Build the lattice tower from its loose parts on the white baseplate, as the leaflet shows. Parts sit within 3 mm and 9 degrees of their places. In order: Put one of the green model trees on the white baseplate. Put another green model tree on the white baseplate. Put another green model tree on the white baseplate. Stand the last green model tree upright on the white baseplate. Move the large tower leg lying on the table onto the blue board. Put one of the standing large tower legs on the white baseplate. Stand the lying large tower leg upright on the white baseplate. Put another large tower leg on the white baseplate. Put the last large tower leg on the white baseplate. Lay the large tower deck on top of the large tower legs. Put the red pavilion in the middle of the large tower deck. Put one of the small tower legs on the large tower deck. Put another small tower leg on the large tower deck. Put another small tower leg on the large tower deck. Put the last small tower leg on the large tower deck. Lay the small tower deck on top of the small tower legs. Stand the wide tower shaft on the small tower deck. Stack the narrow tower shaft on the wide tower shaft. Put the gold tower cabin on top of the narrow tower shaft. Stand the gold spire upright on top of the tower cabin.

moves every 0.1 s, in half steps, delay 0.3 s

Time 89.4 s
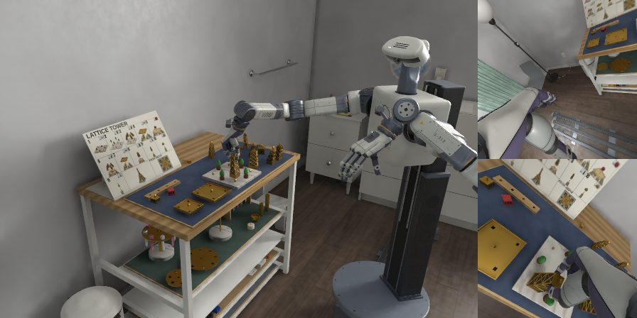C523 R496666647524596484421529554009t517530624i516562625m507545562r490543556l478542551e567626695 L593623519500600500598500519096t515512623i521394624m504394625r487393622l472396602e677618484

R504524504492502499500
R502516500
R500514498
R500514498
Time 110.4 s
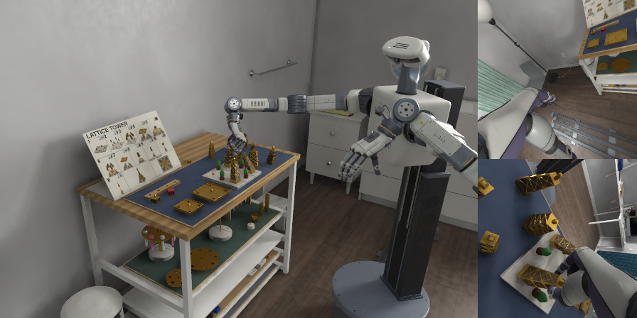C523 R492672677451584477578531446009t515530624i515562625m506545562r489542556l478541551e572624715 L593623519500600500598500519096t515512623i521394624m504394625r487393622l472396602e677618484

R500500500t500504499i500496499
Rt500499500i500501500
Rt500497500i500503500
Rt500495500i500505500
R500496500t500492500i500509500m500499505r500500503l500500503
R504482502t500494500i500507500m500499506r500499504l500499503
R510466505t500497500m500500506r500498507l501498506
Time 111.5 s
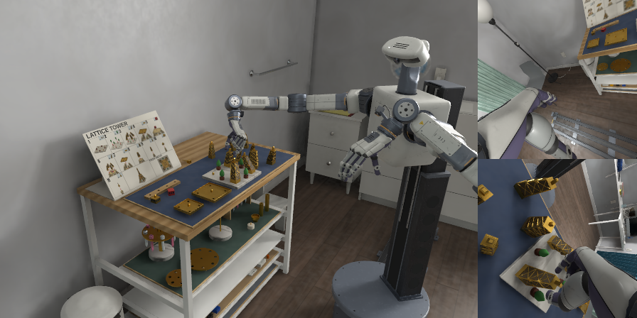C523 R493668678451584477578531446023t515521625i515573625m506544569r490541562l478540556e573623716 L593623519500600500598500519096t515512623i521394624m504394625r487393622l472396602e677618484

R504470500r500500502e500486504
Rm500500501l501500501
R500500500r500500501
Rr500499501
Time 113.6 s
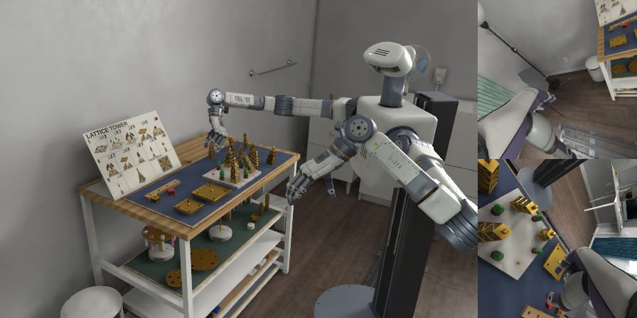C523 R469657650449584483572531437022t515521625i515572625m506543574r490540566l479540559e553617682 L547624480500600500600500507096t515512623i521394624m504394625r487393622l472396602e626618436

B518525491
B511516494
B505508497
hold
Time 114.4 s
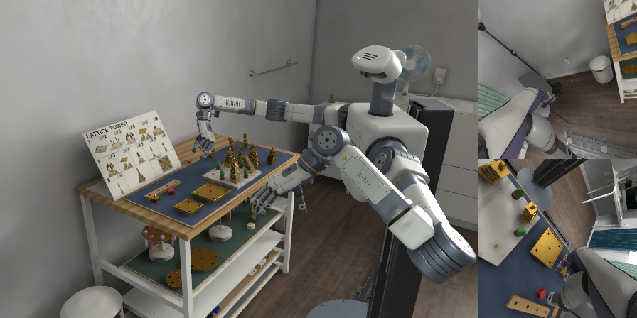C523 R459657637448584486568531434022t515521625i515572625m506543574r490540566l479540559e543617664 L527624463500600500600500501096t515512623i521394624m504394625r487393622l472396602e604618414

hold
hold
hold
hold
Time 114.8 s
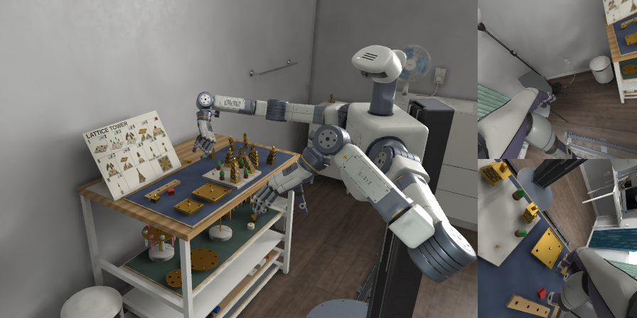C523 R459657637448584486568531434022t515521625i515572625m506543574r490540566l479540559e544617664 L527623463500600500600500501096t515512623i521394624m504394625r487393622l472396602e604618414

hold
R515500509502508498500t501499500i500502500
R534500519504518496500
R555500531505528494500t500499500i500501500
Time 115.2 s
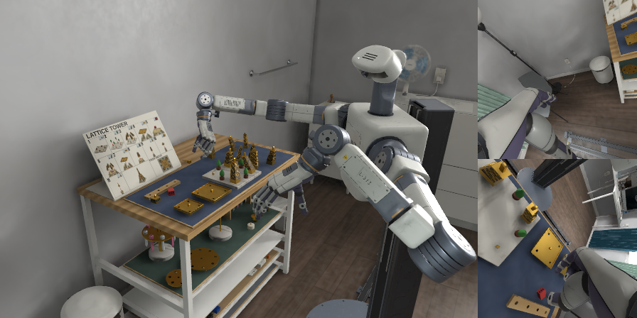C523 R459657637448584486568531434022t515521625i515572625m506543574r490540566l479540559e544617664 L527623463500600500600500501096t515512623i521394624m504394625r487393622l472396602e604618414

R567498538505532492500
R572498543505536490500
R570498541505536490500
R570500541505536490500
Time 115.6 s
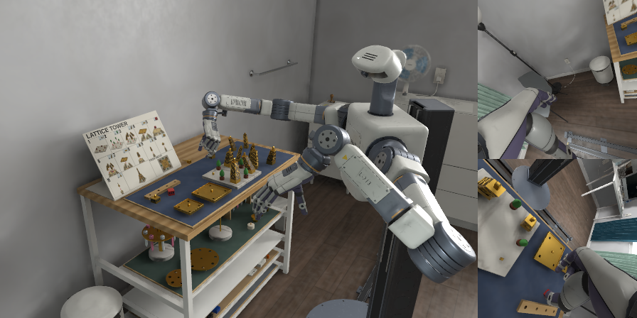C523 R466657642449586495560531426024t515520625i515574625m506543574r490540566l479540559e549618671 L527623463500600500600500501096t515512623i521394624m504394625r487393622l472396602e604618414

R572500543505538490500
R572500545505538490500e574484543
R572500543503538488500e571482537
R570500543501536488500
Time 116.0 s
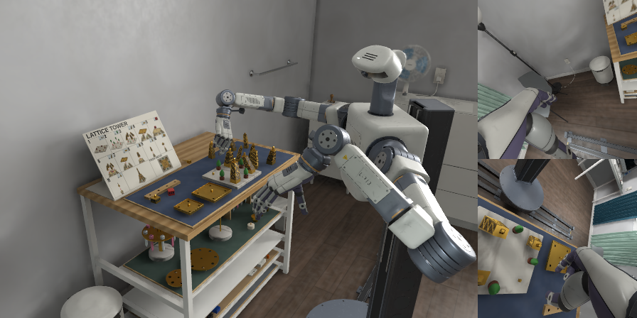C523 R480657650455589511542531415024t515520625i515574625m506543574r490540566l479540559e563618682 L527623463500600500600500501096t515512623i521394624m504394625r487393622l472396602e604618414

R572500543501536488500
R570500545501538488500
R570500545501538488500
R570500545499536488500
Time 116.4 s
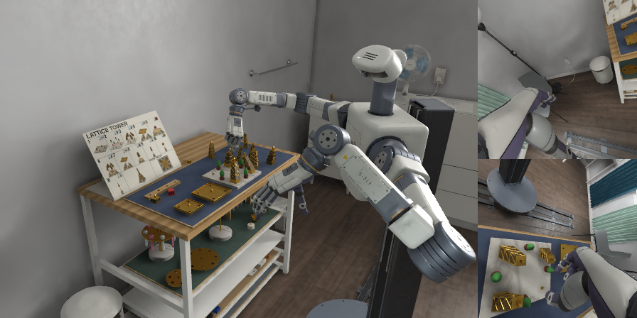C523 R495657659466591523521531407024t515520625i515574625m506543574r490540566l479540559e578615690 L527623463500600500600500501096t515512623i521394624m504394625r487393622l472396602e603618414

R572500547499536488500
R570500547499538488500
R570500547499538488500
R570500545497538490500
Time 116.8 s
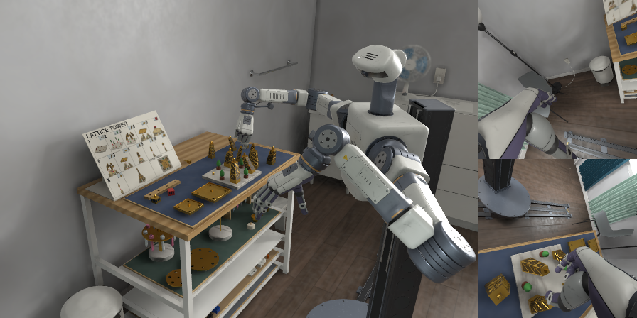C523 R509657669480593530500531405024t515520625i515574625m506543574r490540566l479540559e592612694 L527623463500600500600500501096t515512623i521394624m504394625r487393622l472396602e603618414

R570500547495538489500
R570502547495538489500
R570506547495536489500e569484496
R568512545495536489500
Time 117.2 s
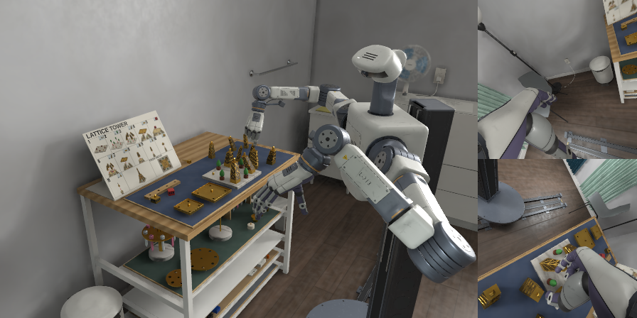C523 R521657677493594532480530407024t515520625i515574625m506543574r490540566l479540559e606608696 L527623463500600500600500501096t515512623i521394624m504394625r487393622l472396602e603618414

R561522540495536491500
R539536530495532491500
R518544518497526494500
R503532508
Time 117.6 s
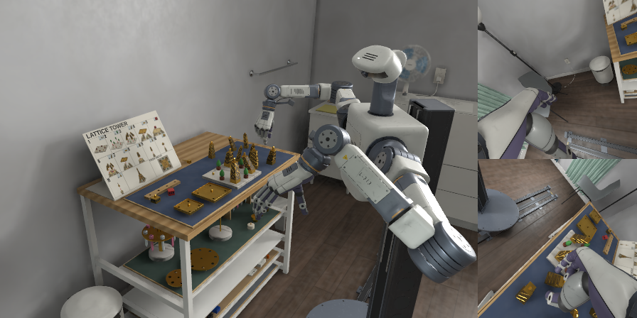C523 R536658685507595529460529413024t515520625i515574625m506543574r490540566l479540559e619604695 L527623463500600500600500501096t515512623i521394624m504394625r487393622l472396602e604618414

R500514504498506498500
hold
R500500498500500500500
hold
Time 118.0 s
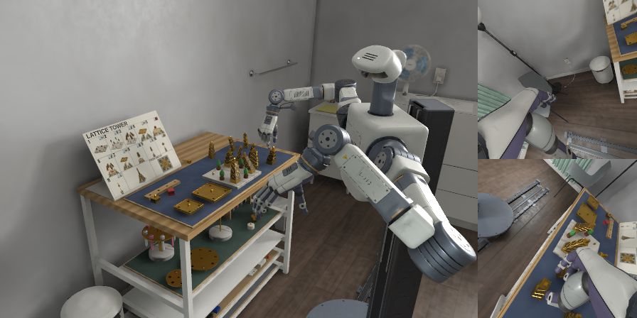C523 R541665690516596524446529421024t515520625i515574625m506543574r490540566l479540559e624602695 L527623463500600500600500501096t515512623i521394624m504394625r487393622l472396602e604618414

hold
R501522506
R505542513500502500500
R507550515
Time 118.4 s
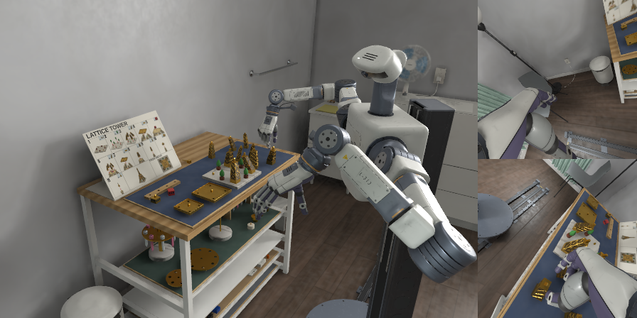C523 R541665689516596524446529421024t515520625i515574625m506543574r490540566l479540559e624602695 L527623463500600500600500501096t515512623i521394624m504394625r487393622l472396602e604618414

R507540511t500505500i500495500
R505530507t500505499i500496499
R504522504t500504500i500496500
Rt500505499i500496499m500500499
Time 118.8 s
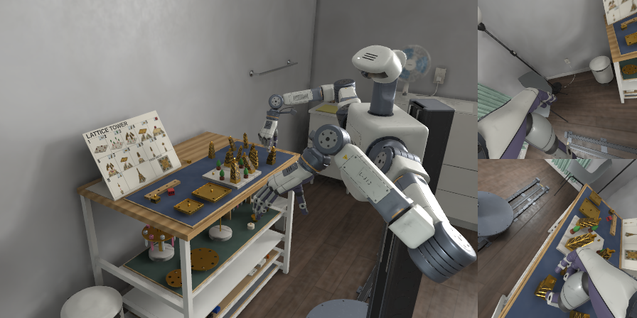C523 R542672692517596524445529422023t515520625i515573625m506543574r490540566l479540559e623602695 L527623463500600500600500501096t515512623i521394624m504394625r487393622l472396602e604618414

Rt500501500i500499500m499500500
Rt500505499i500496499m500500499r500500499
Rt500502501i500498501m500500501r501500500
Rt500503501
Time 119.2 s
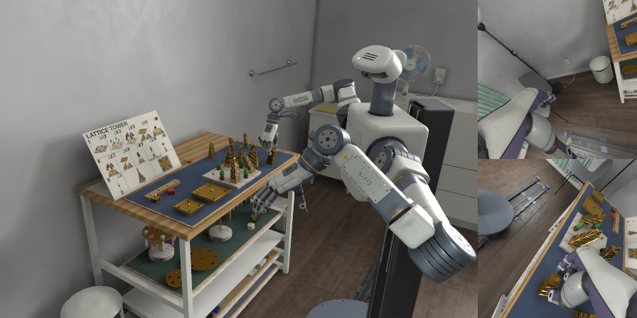C523 R543676692517596524445529422014t515526624i516568625m506543574r490540566l479540559e623602695 L527623463500600500600500501096t515512623i521394624m504394625r487393622l472396602e604618414

Rt500503501i500497501
Rt500505500i500495500
Rt500501500i500494500r499500500
Rt500507498i500494498m500500499
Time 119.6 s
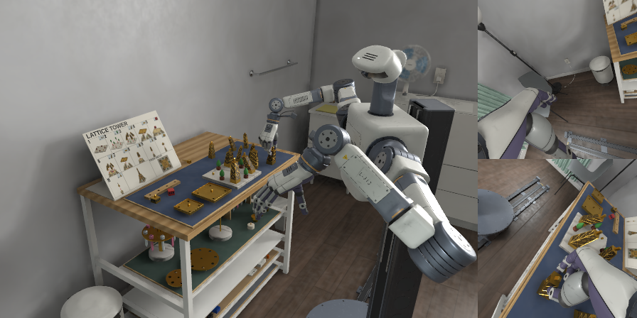C523 R543676692517596524445529422011t515529625i516566626m506543574r491540566l479540559e623602695 L527623463500600500600500501096t515512623i521394624m504394625r487393622l472396602e604618414

Rt501513496i502489496m500500497r500500497l500500498
Rt501519494i502485495
R500492500i502484495m500500497r500500497l501500497
R500476500i502484495m500500497r500500497
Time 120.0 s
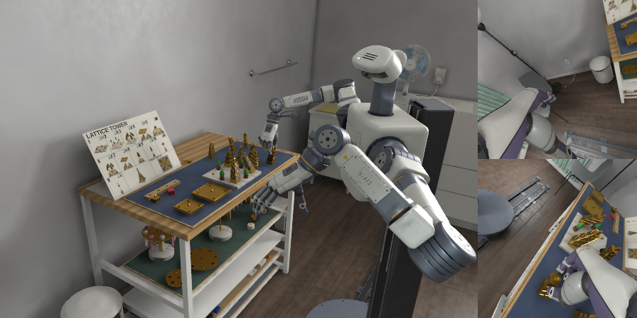C523 R543676692517596524445529422009t515530625i515564626m506543574r490540566l479540559e623602695 L527623463500600500600500501096t515512623i521394624m504394625r487393622l472396602e604618414

R498454498m500500497r500500497l501500498
R494430497m500500497r500500497l500500498
R489416493500494500500
R479408488500486500500m500500497r500501497l500500498
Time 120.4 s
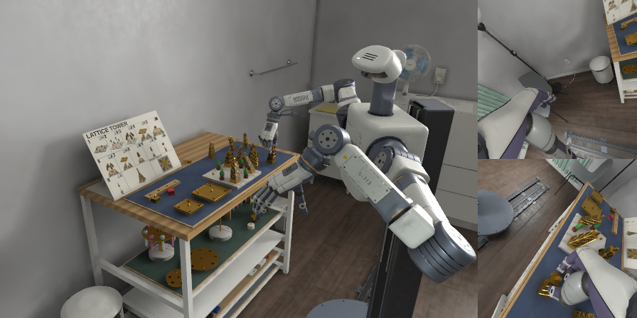C523 R543674692517596524445529422007t515531624i515564626m506544571r490540562l479540556e623602695 L527623463500600500600500501096t515512623i521394624m504394625r487393622l472396602e604618414

R468414481500474500500
R456424476500466500500m500500497l500501498
R448440473500460498500
R443452468500458498500m500501498r499501499
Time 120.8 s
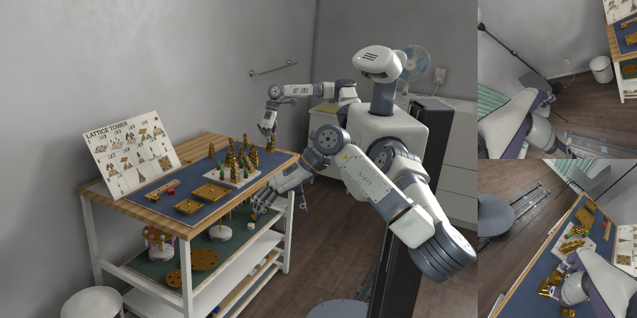C523 R540657691515596525450529419007t515531624i515564626m507544567r491540559l479540553e623602695 L528623463500600500600500501096t515512623i521394624m504394625r487393622l472396602e604618414

R437462464500458498500
R431470461500460500500m500501498l500501499
R427480461502460500500r500501499
R425486461500460500500e401516485
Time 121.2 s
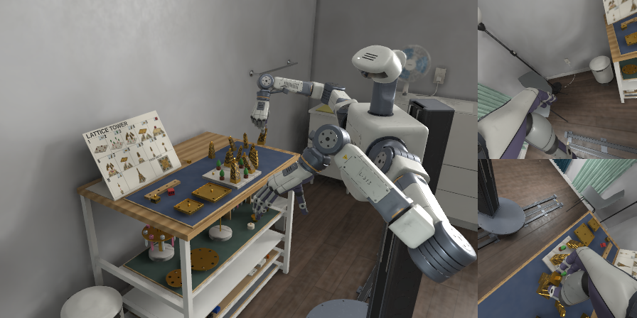C523 R530646685508596528473529408008t515531624i515564626m507544564r490541557l479541552e610606696 L527623463500600500600500501096t515512623i521394624m504394625r487393622l472396602e604618414

R427488461500458500500
R427490461500458500500
R428492459502458500500
R428494459502460500500
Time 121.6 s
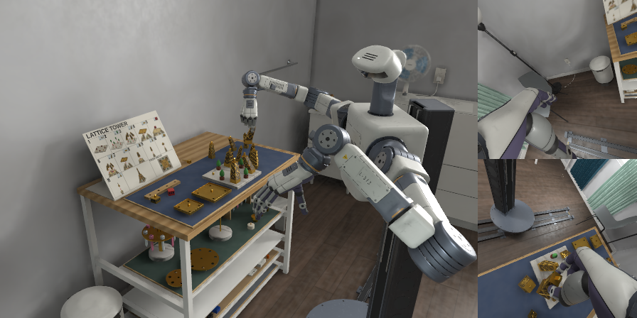C523 R515642678500596529499529404008t515531624i515564626m507545562r490542556l478542551e591611694 L527623463500600500600500501096t515512623i521394624m504394625r487393622l472396602e604618414

R428498459502460500500
R427506461500460500500e420490454
R429516463500458500500e428478455
R433526466500458500500e434478454
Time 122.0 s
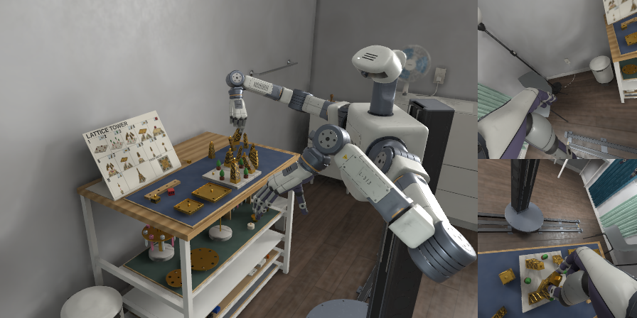C523 R501640670492596528526529408008t515531624i515564626m507545562r490542556l478542551e572612688 L527623463500600500600500501096t515512623i521394624m504394625r487393622l472396602e604618414

R441540468502460500500e442492454
R448556473502460502500
R460570480500458502500
R473578487500458500500
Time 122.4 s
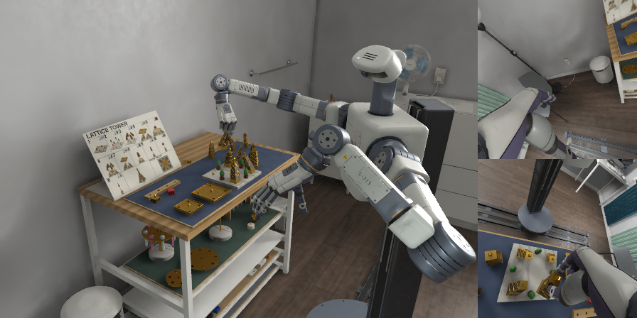C523 R487644663485596525550529418008t515531624i515564626m507545562r490542556l478542551e557609678 L527623463500600500600500501096t515512623i521394624m504394625r487393622l472396602e604618414

R485576493500462500500
R492568495500466500500
R498548498500476500500
R500524500
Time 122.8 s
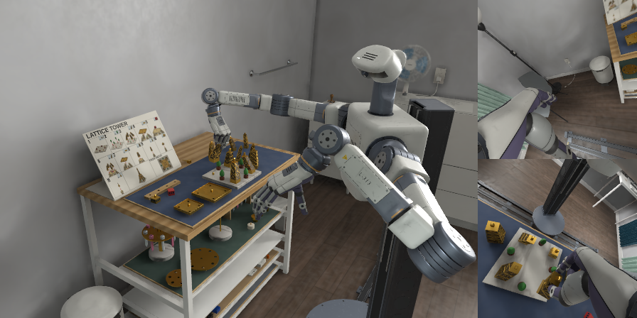C523 R480658659479596520571529435008t515531624i515564626m507545562r490542556l478542551e549612671 L527623463500600500600500501096t515512623i521394624m504394625r487393622l472396602e603618414

R500506500500496502500
hold
hold
R498508500498500500500
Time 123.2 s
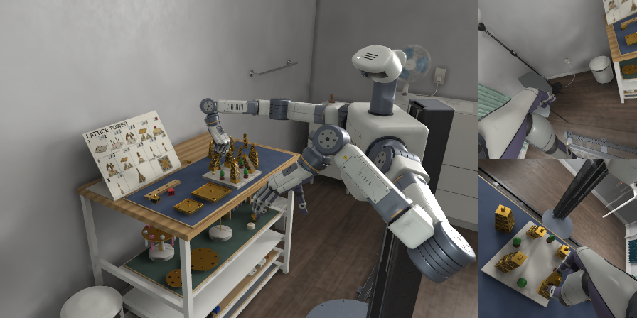C523 R479666658476596517579529446008t515531624i515564626m507545562r490542556l478542551e547616669 L527623463500600500600500501096t515512623i521394624m504394625r487393622l472396602e603618414

R498518502496500500500
R498522502496500500500
R500518502
R500514500
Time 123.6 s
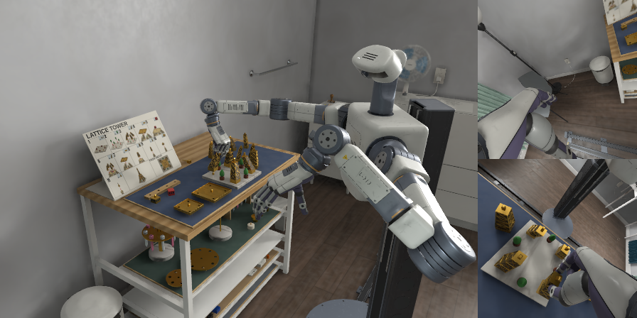C523 R479667658476596516579529446008t515531624i515564626m507545562r490542556l478542551e547616669 L527623463500600500600500501096t515512623i521394624m504394625r487393622l472396602e603618414

R500514498
R500514498
R500514500
R500510502
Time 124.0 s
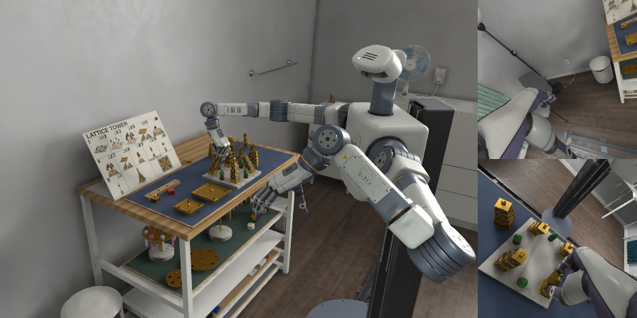C523 R479670659476596514579528446008t515531624i515564626m507545562r490542556l478542551e547618669 L527623463500600500600500501096t515512623i521394624m504394625r487393622l472396602e603618414

hold
R500502500
hold
hold
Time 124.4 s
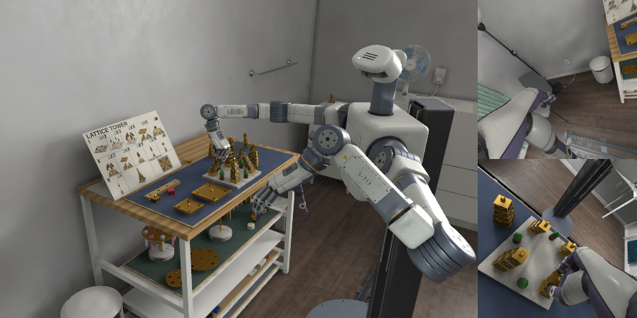C523 R479672659476596514579528445008t515531624i515564626m507545562r490542556l478542551e547619668 L528623463500600500600500501096t515512623i521394624m504394625r487393622l472396602e603618414

Rt501508498i501491498
R498500500t499500500i500499500
Rt500498500i500502500
Rt500496500i500504500
Rt500491500i500509500m500500502r500499502l500499501
R502496500m500498507l500500503
R506480497i500504500m500499508r500499506l500499503
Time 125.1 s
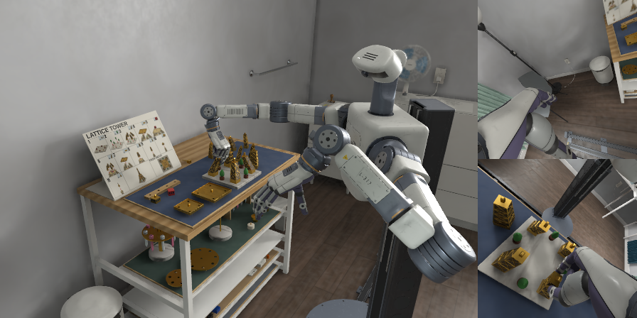C523 R478672658476596514579528445011t515530625i515565626m507545562r490542556l478542551e547619668 L528623463500600500600500501096t515512623i521394624m504394625r487393622l472396602e603618414

R511462493i500500499m500499507r500499504l501498506e505482511
R510452483498508498500m500500505e505476509
R507456472498518498500t501500500i500499500r500500502l500500503
R498478462498530496500r500500502l500500502
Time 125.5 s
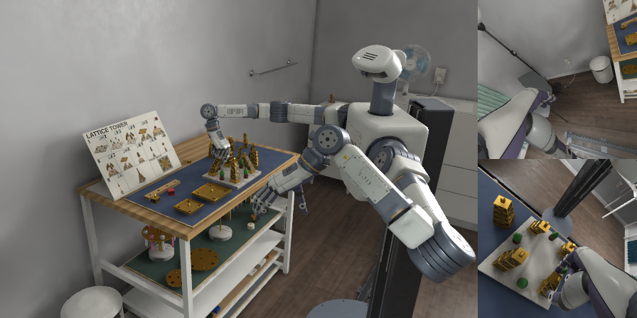C523 R479671658476596514579528446022t514521625i515574626m507543569r490541559l478541554e548619669 L527623463500600500600500501096t515512623i521394624m504394625r487393622l472396602e603618414

R490498455496536496500t500494500i500506500m500500501r500500502
R486514453496540496500t500482500i500518500r500500502
R486516453496540498500t500480500i500519500r500500502
R486514453496540498500i500513500r500500502
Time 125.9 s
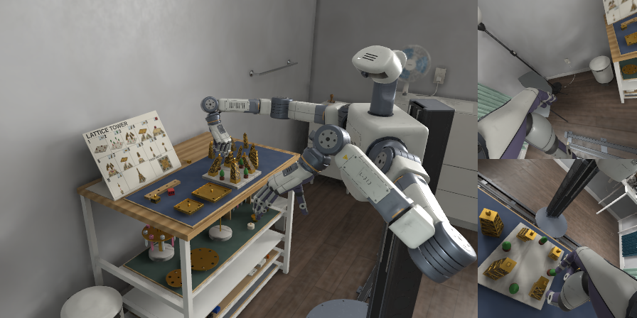C523 R480663654478596516573527437022t515521625i515573626m507543573r490540563l478540558e548615670 L528623463500600500600500501096t515512623i521394624m504394625r487393622l472396602e604618414

R486514455496540498500
R486514455496540498500
R486514453496540500500
R486514453496540500500
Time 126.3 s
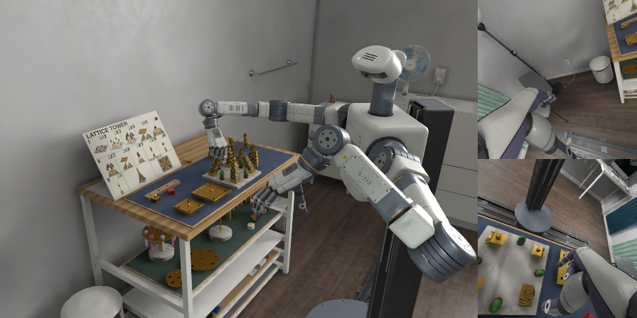C523 R478666644486597519554523419051t515502625i515592626m507543574r490540566l478539559e546618667 L527623463500600500600500501096t515512623i521394624m504394625r487393622l472396602e604618414

R486514453496540500500
R486514455494540499500e498508498
R488514455494540499500e504506502
R488514455494540499500
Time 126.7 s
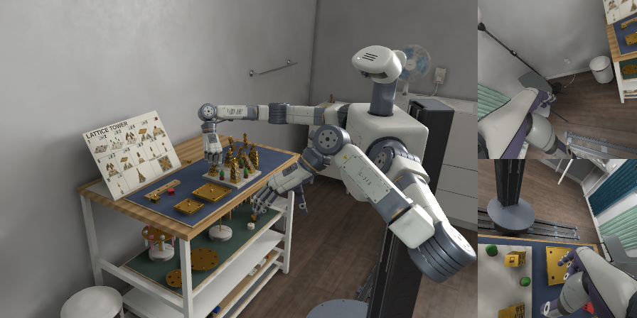C523 R475669635492598520531521407053t515500625i515593626m507543574r490540566l478539559e546621666 L527623463500600500600500501096t515512623i521394624m504394625r487393622l472396602e604618414

R488514455496540500500
R486514455496540500500
R486514453496540502500
R488514453494540501500
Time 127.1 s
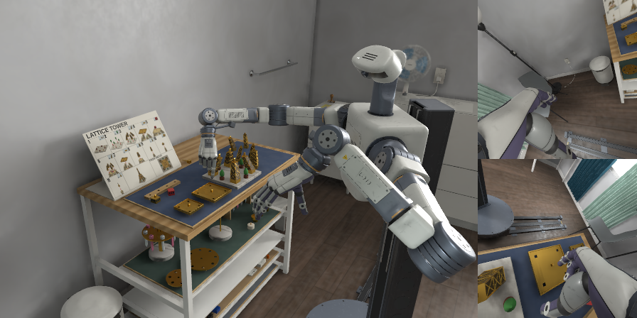C523 R473672626498598518505518402053t515500625i515593626m507543574r490540566l478539559e546622666 L527623463500600500600500501096t515512623i521394624m504394625r487393622l472396602e604618414

R488514455494540501500
R488516457496540502500
R488520457496540502500
R491526463496540502500e504506502
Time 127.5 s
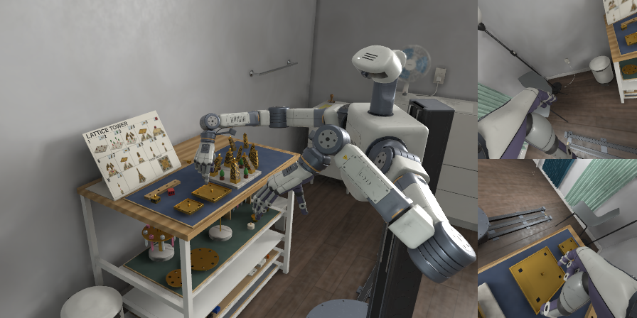C523 R471674617503599515478515404053t515500625i515593626m507543574r490540566l478539559e546625665 L527623463500600500600500501096t515512623i521394624m504394625r487393622l472396602e604618414

R492530473496536502500e508506505
R497522486496524502500
R499510494498510502500
hold
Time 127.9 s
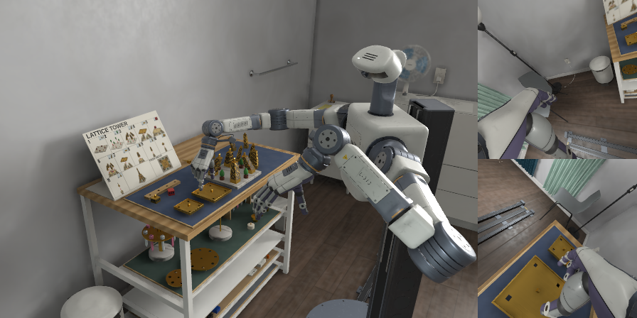C523 R469678609506599511453512413053t515500625i515593626m507543574r490540566l478539559e546627665 L527623463500600500600500501096t515512623i521394624m504394625r487393622l472396602e604618414

hold
hold
R502512502
R504526504
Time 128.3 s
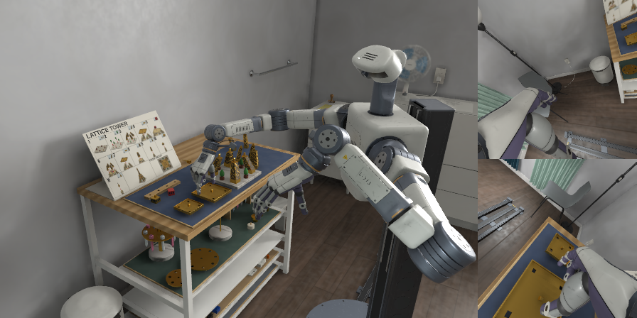C523 R468681607506599509444510418053t515500625i515593626m507543574r490540566l478539559e547627665 L527623463500600500600500501096t515512623i521394624m504394625r487393622l472396602e603618414

R505534507
R504532504t500503500i500497500
R502526502
R500520500t500503500i500497500
R500510500t500503500i500498500
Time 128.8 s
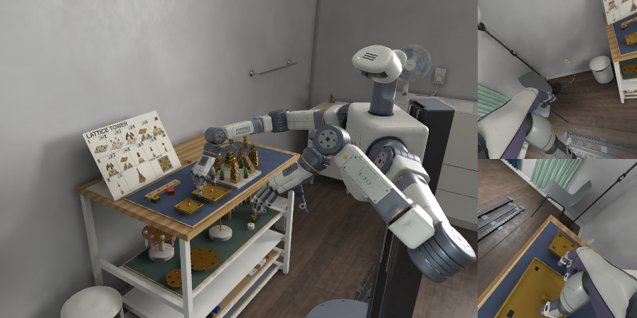C523 R469685607506599509444510418053t515500625i515593626m507543574r490540566l478539559e547629666 L527623463500600500600500501096t515512623i521394624m504394625r487393622l472396602e603618414

Rt500503500i500496500
Ri500499500
Rt500504500i500496500r500500499
Rt501511500i501489500m500500497r500500497l500500498
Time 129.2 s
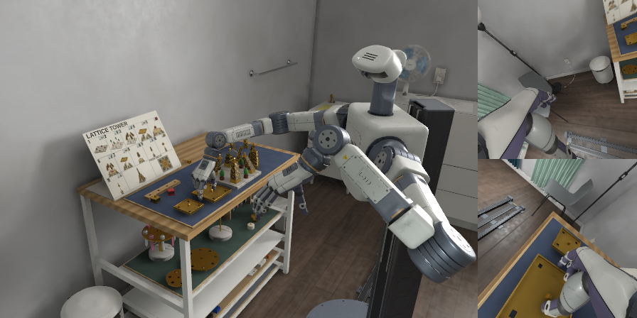C523 R469689608506599509444510418048t515503625i515589626m507543574r490540566l478539559e548631665 L527623463500600500600500501096t515512623i521394624m504394625r487393622l472396602e603618414

Rt501519499i501482499l501500497
Rt501520498i501481498m500500497r500500497
R500500500t501521497i502480497m500500497r500500497l501501498
R500486500t501521497i502480497m500500497r500500497l501500498
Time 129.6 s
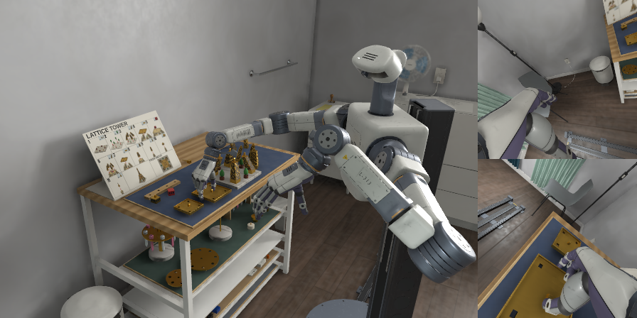C523 R469689608506599509444510418040t515508625i515583626m507543572r490540564l478539558e548631665 L527623463500600500600500501096t515512623i521394624m504394625r487393622l472396602e603618414

R500468502m500500497r500500497l500500498
R500438504m500500497r500500497l500500498
R503416510i501479497m500500497l500500498
R510398521e508454523
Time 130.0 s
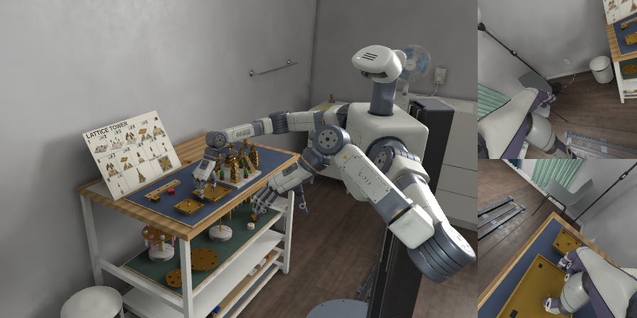C523 R469688608506599509444510418038t515510624i515583626m507543568r490540561l479540555e548631665 L527623463500600500600500501096t515512623i521394624m504394625r487393622l472396602e603618414

R517396536m500501497r500501498l500501498e515450530
R525404559
R533422577
R541446594m500501499r499501499l500501499
